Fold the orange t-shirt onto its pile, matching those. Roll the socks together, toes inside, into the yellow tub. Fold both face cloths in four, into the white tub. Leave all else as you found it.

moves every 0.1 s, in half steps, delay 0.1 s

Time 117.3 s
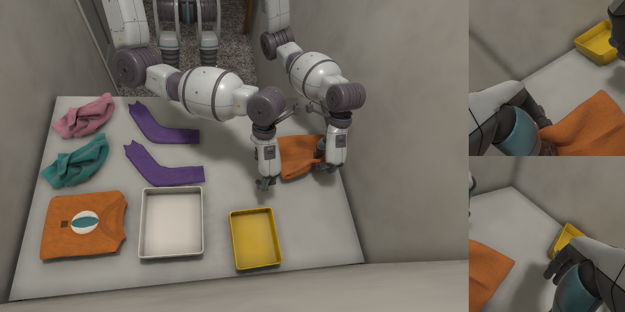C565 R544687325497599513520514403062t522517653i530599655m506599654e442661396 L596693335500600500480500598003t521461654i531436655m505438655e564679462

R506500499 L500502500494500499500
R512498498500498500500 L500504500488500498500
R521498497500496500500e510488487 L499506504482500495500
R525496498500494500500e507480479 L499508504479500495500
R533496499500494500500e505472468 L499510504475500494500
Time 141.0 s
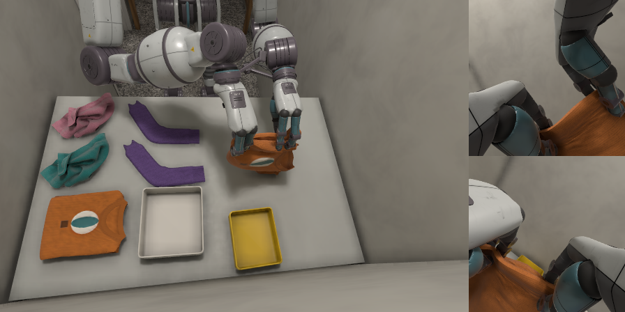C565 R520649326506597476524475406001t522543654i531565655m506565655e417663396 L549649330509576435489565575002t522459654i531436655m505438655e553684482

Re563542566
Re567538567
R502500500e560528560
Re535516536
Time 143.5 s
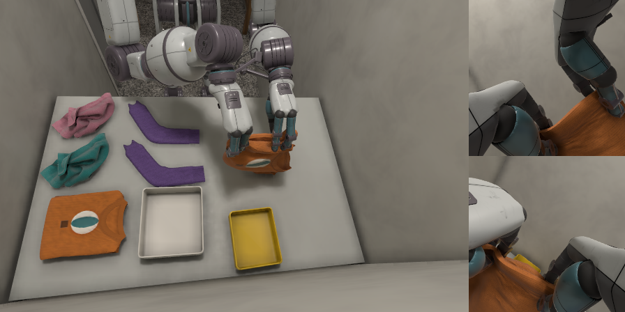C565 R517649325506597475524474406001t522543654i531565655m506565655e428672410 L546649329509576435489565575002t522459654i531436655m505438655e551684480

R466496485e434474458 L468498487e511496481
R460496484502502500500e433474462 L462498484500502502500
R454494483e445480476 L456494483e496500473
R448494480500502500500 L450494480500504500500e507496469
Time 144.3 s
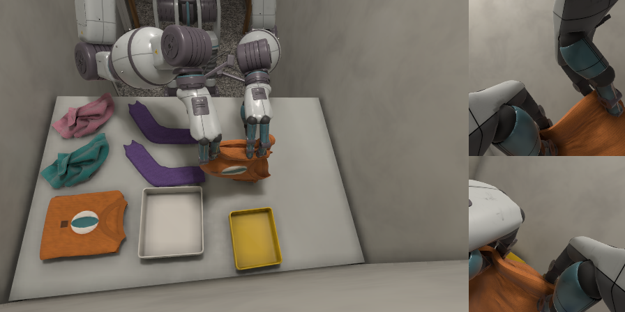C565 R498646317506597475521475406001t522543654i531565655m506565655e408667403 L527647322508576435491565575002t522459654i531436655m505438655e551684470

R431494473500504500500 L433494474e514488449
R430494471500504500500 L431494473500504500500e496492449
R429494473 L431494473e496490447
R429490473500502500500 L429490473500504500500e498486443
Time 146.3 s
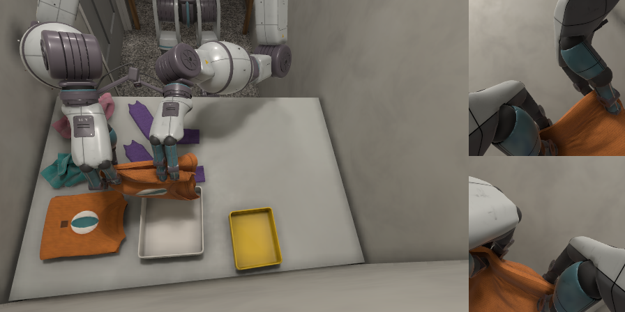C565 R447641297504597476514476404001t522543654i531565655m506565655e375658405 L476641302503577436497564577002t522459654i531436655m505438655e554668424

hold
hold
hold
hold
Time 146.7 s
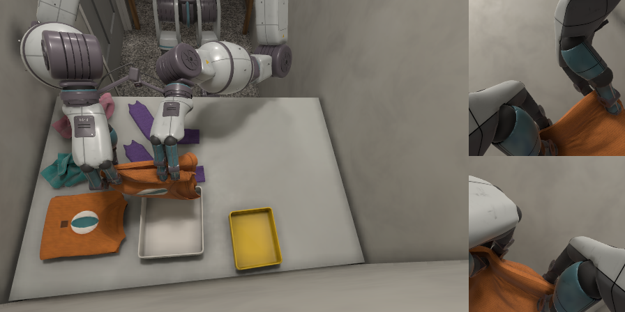C565 R447641297504597476514476404001t522543654i531565655m506565655e375658405 L476641302503577436497564577002t522459654i531436655m505438655e554667424

hold
hold
L500500500
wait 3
Re512508502
Re535522507
R502500500e557534513
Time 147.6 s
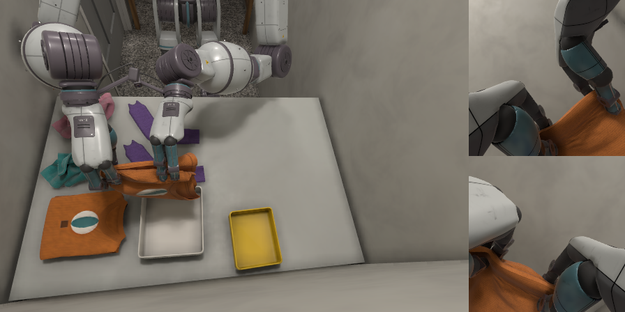C565 R447641297504597476514476404001t522543654i531565655m506565655e376659405 L476641302503577436497564577002t522459654i531436655m505438655e554668424

Re565534514
Re569532514
Re569530514
Re571528513
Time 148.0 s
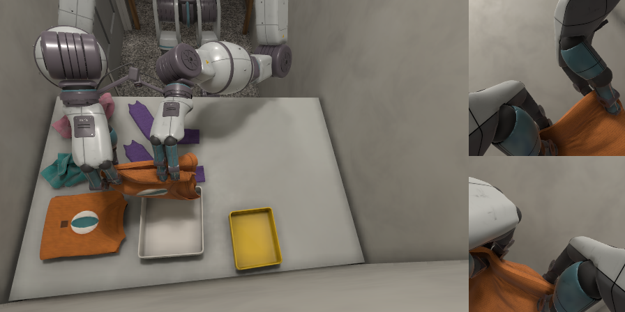C565 R447641297504597476514476404001t522543654i531565655m506565655e388666408 L476641302503577436497564577002t522459654i531436655m505438655e554667424

Re569524510
hold
Re520506503
hold
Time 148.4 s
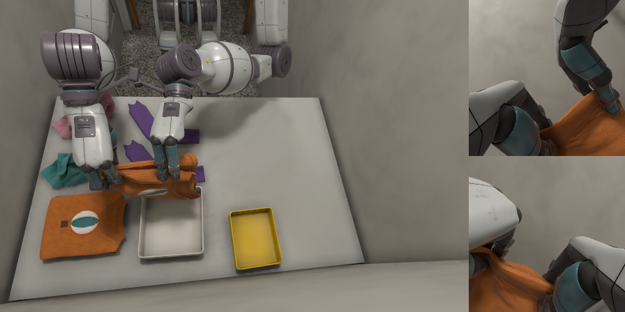C565 R447641297504597476514476404001t522543654i531565655m506565655e401670410 L476641302503577436497564577002t522459654i531436655m505438655e554668424

hold
hold
hold
hold
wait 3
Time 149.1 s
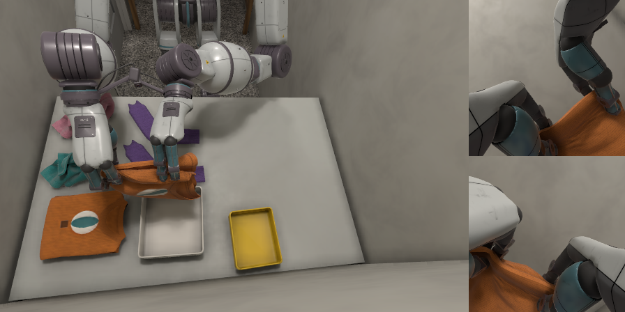C565 R447641297504597476514476404001t522543654i531565655m506565655e402671410 L476641302503577436497564577002t522459654i531436655m505438655e554668424

hold
R493500493 L493500493
R484500485 L484500485
R475502478498500500500 L477502478498502500500
R472502473 L472502473
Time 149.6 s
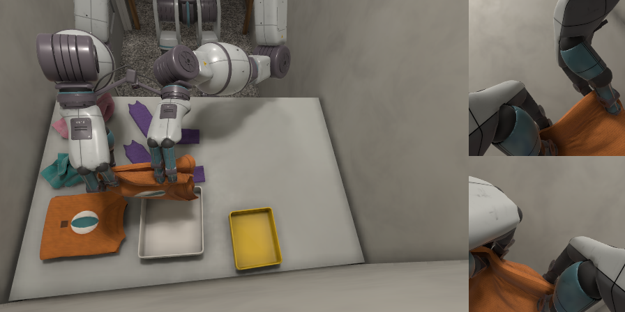C565 R446641296503597476514476404001t522543654i531565655m506565655e401670410 L475641301503577436497564577002t522459654i531436655m505438655e552667423

R466502469498502500500 L466502469498502500500
R461500464496502499500 L461500464496502499500
R453502461496502499500 L456502459e464488472
R448504456496502499500 L450504456496502499500e460484468
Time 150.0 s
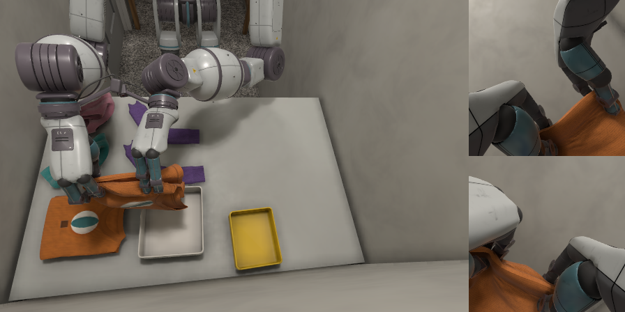C565 R438642288503597474513474404001t522543654i531565655m506565655e398669408 L467642293502575434498566575002t522459654i531436655m505438655e546666419

R448502454496502499500 L446502453496502501500e458484467
R448504454496502499500 L450504454496502501500e458484471
R452502456496502499500 L454502457496502499500e459484474
R457498461494502499500 L457500461496502499500e463484474
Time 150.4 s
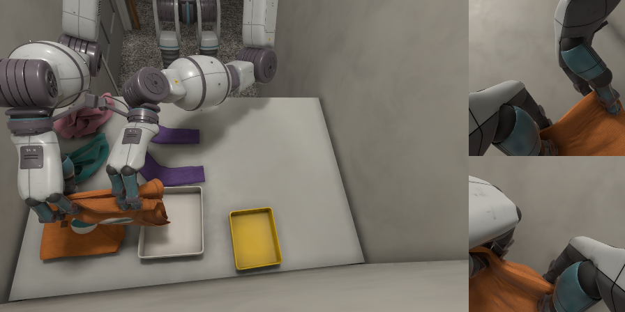C565 R427642279503596472512472405001t522543654i531565655m506565655e394666406 L457642283501574433498567574002t522459654i531435655m505438655e538663412

R464502468 L464502468496502499500e469488479
R470502473 L470502473e474490484
R475498476 L477498478e480488487
R481500481498500500500 L480498483498502502500e483490489
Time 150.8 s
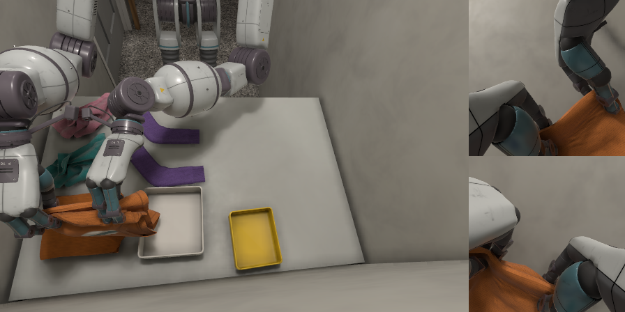C565 R421643273504596471511470405001t522543654i531565655m506565655e391664403 L450643277501573431499569573002t522459654i531435655m505438655e531660407

R487502490 L489502490e493496495
hold
R500496500498502500500 L500498500498500500500
hold
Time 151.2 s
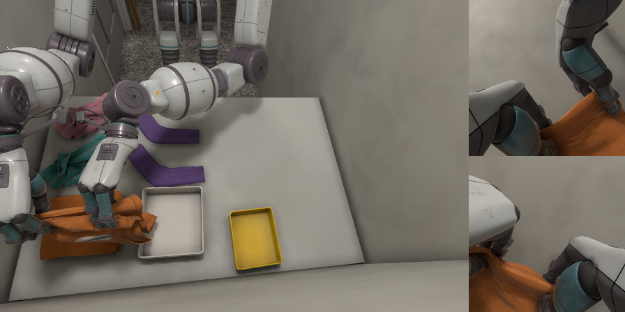C565 R418642270504595470511470405001t522543654i531565655m506565655e390663402 L447642275500572431499569572002t522459654i531435655m505438655e528659406

hold
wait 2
R493504491 L493504491e501492490
R485506481498500500500 L487506482e501482478
R476510472 L478508470498500500500e503470466
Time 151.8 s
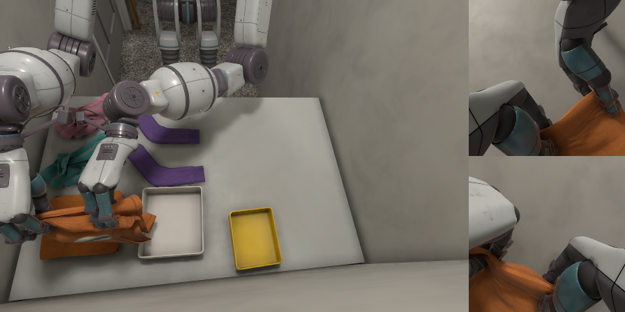C565 R418643270504595469510469405001t522543654i531565655m506565655e390663402 L447643274501572430499570572002t522459654i531435655m505438655e528658405

R471512465496500499500 L471510463496502499500e502460458
R464514456496500499500 L464514456496502499500e502448450
R459518451494502499500 L461516452496502501500e496438443
R455518447494502499500 L459516447496502501500e491430440
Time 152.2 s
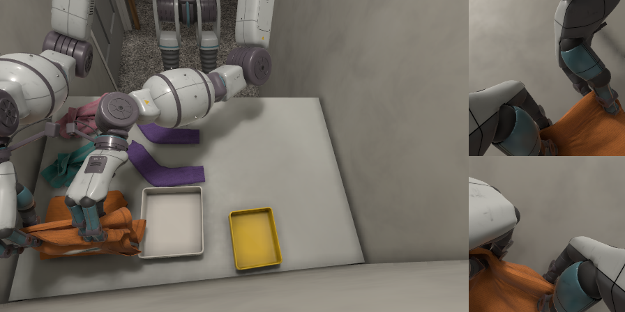C565 R412645263504595468510467406001t522544654i532565655m506565656e388661400 L441645267500570429500571570002t522459654i531435655m505438655e528650397

R457518449 L459516447496502499500e482430443
R462514454494500501500 L463512452496502499500e477436450
R467514461 L469512461e475446462
R474510470496502499500 L476510470498502502500e476460472
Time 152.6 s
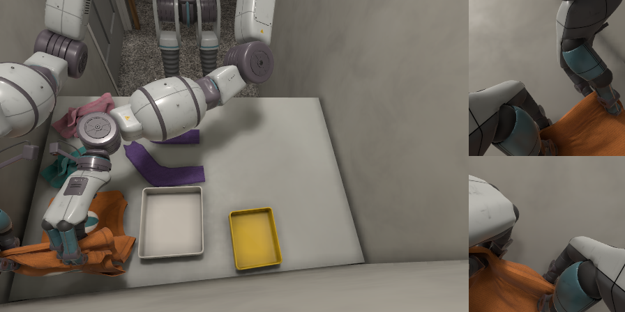C565 R404648252504594465509465407001t522544654i532565655m506565656e387657396 L433648256500568427501573568002t522459654i531435655m505438655e525637386

R479504477496502499500 L483504477e481470481
R490506488 L490504488498500500500e487484490
hold
L500498500500500500500
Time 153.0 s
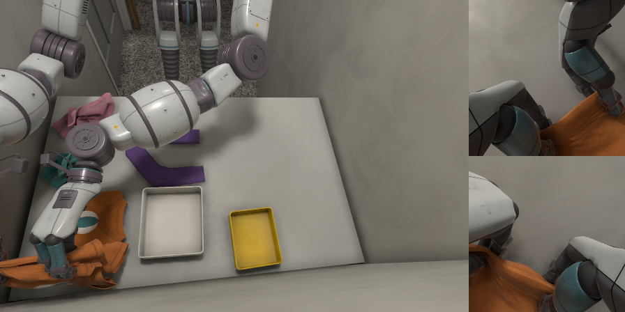C565 R400651247504593463509463407001t522544654i532565655m506565656e386655394 L429650251499567426501574567002t522459654i531435655m505438655e521630382

hold
hold
hold
hold
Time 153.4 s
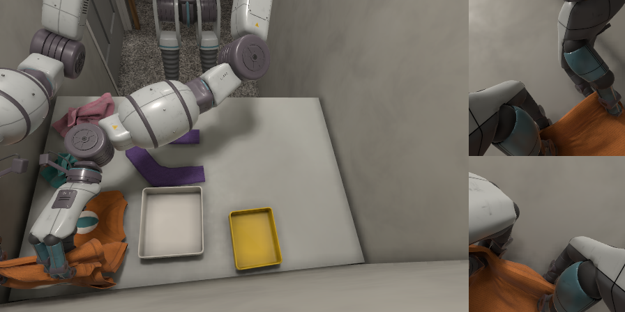C565 R400650247504593463509463408001t522544654i532565655m506565656e386655394 L429650251499567426500574567002t522459654i531435655m505438655e520630381

hold
hold
hold
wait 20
Re516504498
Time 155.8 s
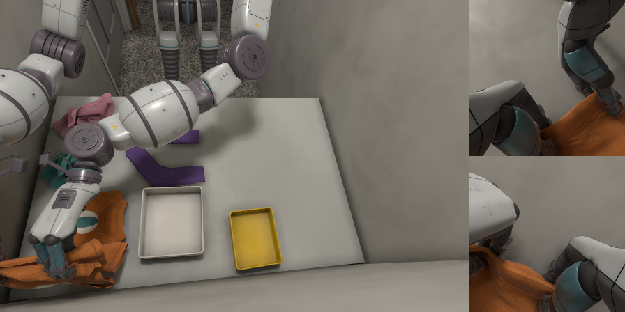C565 R400650247504593463509463408001t522544654i532565655m506565656e386655394 L429650251499567426501574567002t522459654i531435655m505438655e521630381

Re531508497
hold
hold
hold
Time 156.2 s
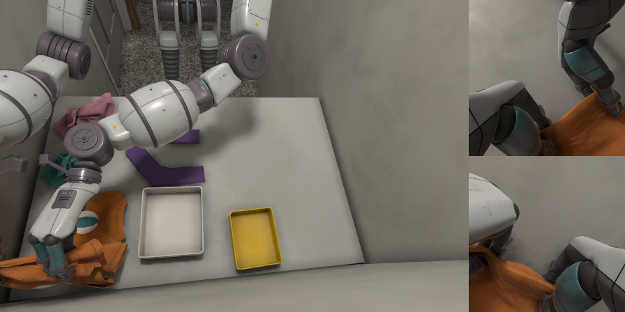C565 R400650247504593463509462408001t522544654i532565655m506565656e390656394 L429650251499567426501574567002t522459654i531435655m505438655e520630381

hold
hold
hold
hold
R501504494 L501504496500502500500e503494494
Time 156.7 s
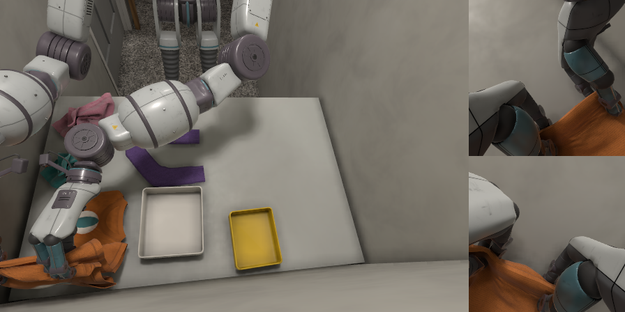C565 R400650247504593463509463408001t522544654i532565655m506565656e390656394 L429650251499567426501574567002t522459654i531435655m505438655e520630382

R500510490500502500500 L501510490e503486490
R500516488498502500500 L502514486498502500500e501484490
R502518488498504500500 L502516486498504500500e501484490
R501520490498504500500 L502518488498504500500e503486492
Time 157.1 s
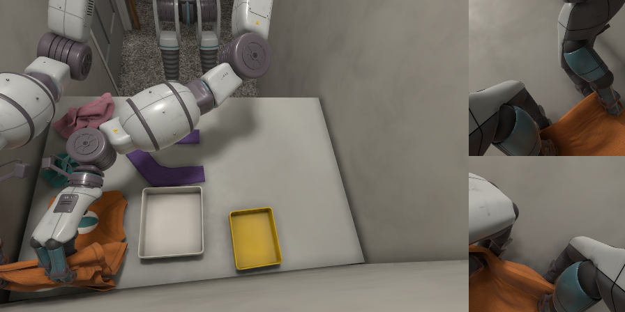C565 R400652245503593462507462408001t522544654i532565655m506565656e391656393 L429652249498567425501575566002t522459654i531435655m505438655e521628380

R501518490498504500500 L501520490498504500500e503486492
R499524492498504502500 L501526494500504500500e501490494
R501530496498504502500 L501528496500504500500e503492494
R500536502 L500532500e501490494
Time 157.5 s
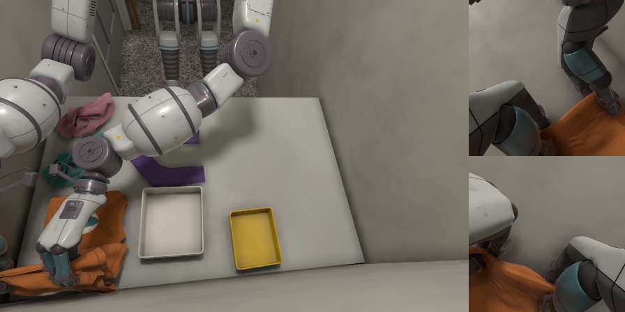C565 R400657243502592461505461408001t522544654i532565655m506565656e393657394 L429657248496566425503575566002t522459654i531435655m505438655e521625379

R499540508 L499538506e501490496
R496530514 L498528514e504496499
R497514522 L497514522e512504504
R495502534 L497504534e519510507
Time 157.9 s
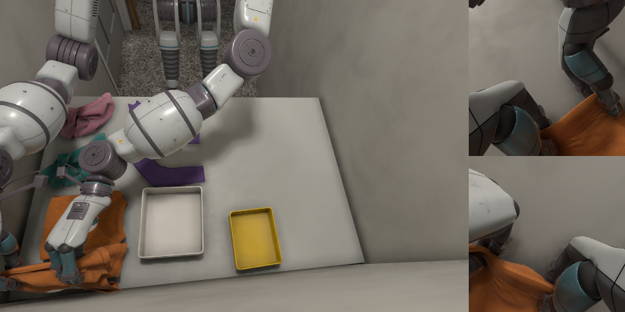C565 R399664245501592461504461408001t522544654i532565655m506565656e393660397 L429663249496566425504575566002t522459654i531435655m505438655e521624378

R495498544 L493500544e525514508
R493498547 L493498547e527514508
R493500547 L493500547e525516508
R491500543 L494500542e521514509
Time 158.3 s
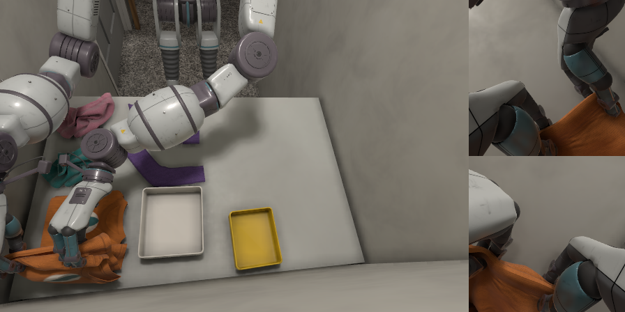C565 R398663254501592461504461408001t522544654i532565655m506565656e391664404 L428664258496566425504575566002t522459654i531435655m505438655e525626379

R492504537 L492504537e515512508
R495508534e500516528 L495508534e513514510
R496510530 L495510532e508524515
R496510528 L496512528e506526517
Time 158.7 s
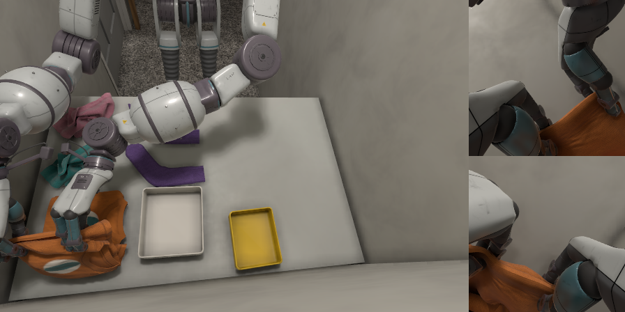C565 R397664261501592461504461408001t522544654i532565655m506565656e390668410 L426664266496566425504575566002t522459654i531435655m505438655e529629381

R494510523 L496510524
R497508520 L497508520
R497510518 L498508516
R498508516 L498510516
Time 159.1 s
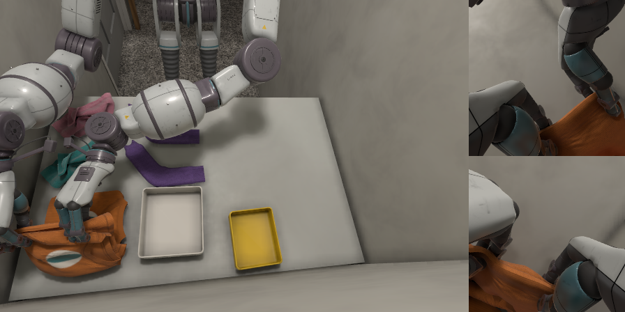C565 R396666266501592461504461408001t522544654i532565655m506565656e389670415 L426666270496566425504575566002t522459654i531435655m505438655e530633383

R498508514 L498508514
R499506508
L500502502
R500500500
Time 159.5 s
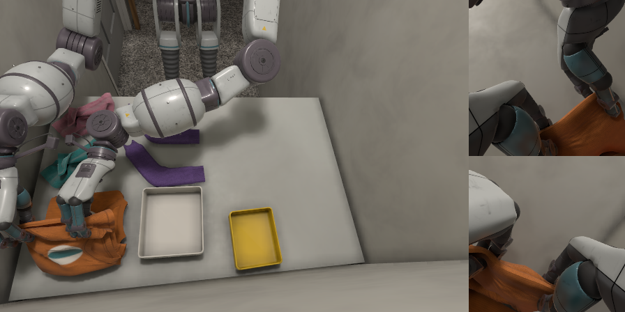C565 R396668268501592461504461408001t522544654i532565655m506565656e389671418 L425668273496566425504575566002t522459654i531435655m505438655e530635385

hold
hold
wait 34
R499502504 L499502504
R499506508 L499506510
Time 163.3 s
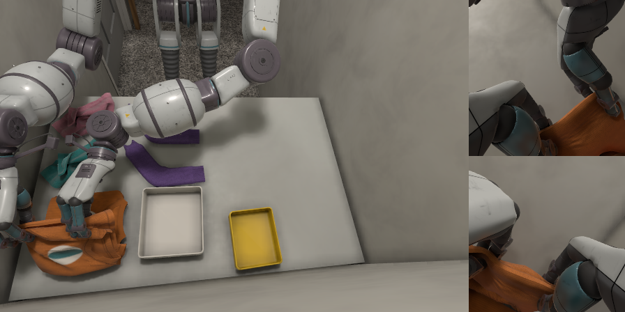C565 R396668268501592461504461408001t522544654i532565655m506565656e389671418 L425668273496566425504575566002t522459654i531435655m505438655e530635385

R498510514500500498500 L498510514
R498510516 L498510514
R498512516502500500500 L498512516
R497516518502498500500 L497516518
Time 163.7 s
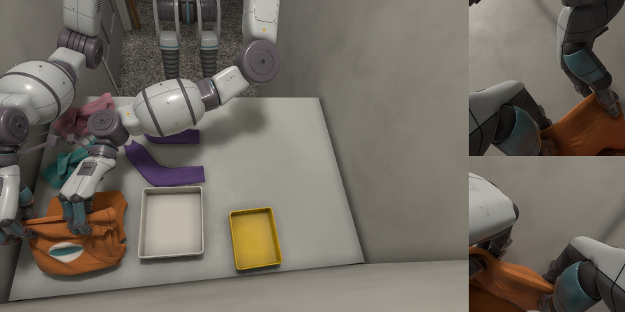C565 R396669270502592461504461408001t522544654i532565655m506565656e388672421 L425669275496566425504575566002t522459654i531435655m505438655e531636386

R497518520 L499520522e501508506
R496520524 L499522522502498500500e501508506
R496522526502498500500 L496522524
R496528526 L496526526
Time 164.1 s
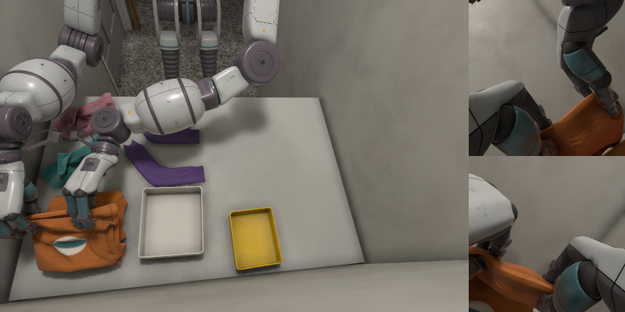C565 R395672274502592462505462408001t522544654i532565655m506565656e387674425 L424672279496566425504575566002t522459654i531435655m505438655e531638387

R496526526 L496524526502498498500
R498526526502498500500 L496526526
R496524524 L496526524
R497524522504498501500 L499526522502498500500
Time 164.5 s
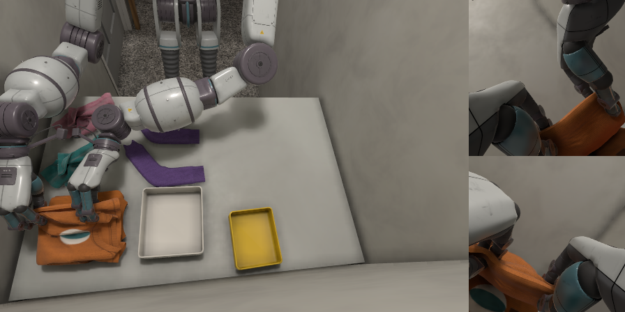C565 R395677279502593463506463407001t522544654i532565655m506565656e386676431 L424677284497567426503574567002t522459654i531435655m505438655e531642390

R497522518 L497520518e499508506
R498520516 L497520518502500500500e499506504
R498518514502500498500 L498518514502500498500
R500514512 L500516512
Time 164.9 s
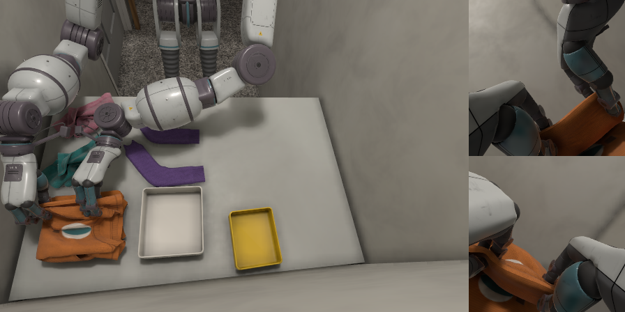C565 R394682284502593465507464407001t522544654i532565655m506565656e385677435 L423682288497568427502573568002t522459654i531435655m505438655e530644391

R499512510502498500500 L499512510502498500500
R499512510 L499512508
hold
R500504502
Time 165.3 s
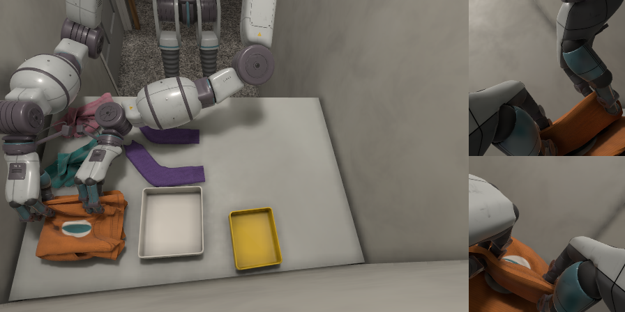C565 R394685286503594466507466406001t522544654i532565655m506565656e384677437 L423686291498569428502572569002t522459654i531435655m505438655e530646393

hold
hold
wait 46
R500500502 L502502502
R499502506 L501504506
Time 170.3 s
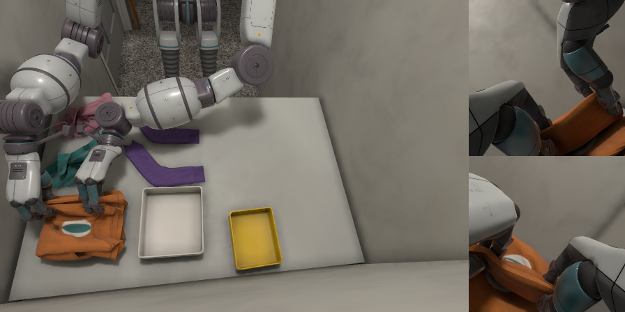C565 R394686286503594466507466406001t522544654i532565655m506565656e384677438 L423686291498569428502572569002t522459654i531435655m505438655e530646393

R499504510 L499506510
R498506512 L498506512
R498506512 L498506514
R498508514 L498506512
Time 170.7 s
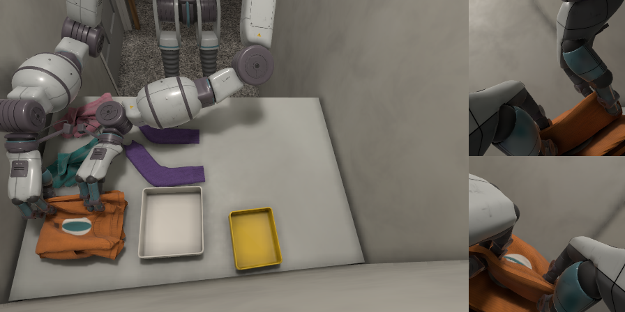C565 R393687288503594466507466406001t522544654i532565655m506565656e384677439 L423687293498569428502572569002t522459654i531435655m505438655e530647394

R498506512 L499506510
R499504508 L499504508
hold
hold
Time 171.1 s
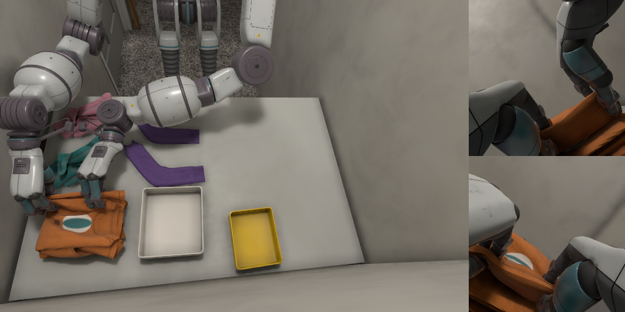C565 R393688290503594466507466406001t522544654i532565655m506565655e384678442 L422688295498569428502572569002t522459654i531435655m505438655e530648395

hold
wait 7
R500500500502500500500 L500500500502500500500
R498498500504500501500t502524491i498487494m501493496 L500498500504500501500t502476492i498514494m502506496
R498498498506500501500t501506497i498504499m500507499 L500496498506500499500t500493497i499496499m501490500
